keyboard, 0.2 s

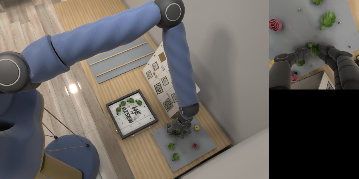R 246 1155 361, 3 100 -1, -99 3 15, 28, tips 0 -27 177, 15 23 178, -15 25 178. Base. Camera 1187, -1 87 50, 100 2 0

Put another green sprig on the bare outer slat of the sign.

> r2 w1 x14 index 0 -1 0
